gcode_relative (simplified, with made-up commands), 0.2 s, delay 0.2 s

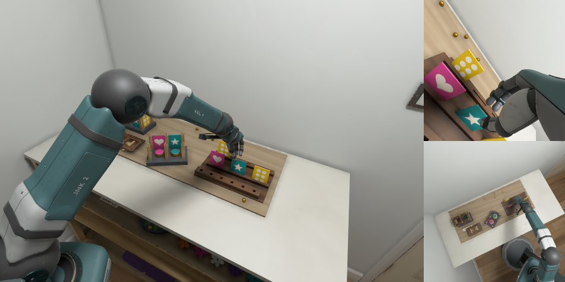R 483 -511 119, -13 -19 -97, 84 -55 0, 21, tips 15 29 124, 24 65 125, 6 64 126. Base. Camera -180 -291 724, 78 -14 -62, -14 -99 4

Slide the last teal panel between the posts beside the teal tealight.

G91 G1 X0.2 Y-0.3 Z-0.4
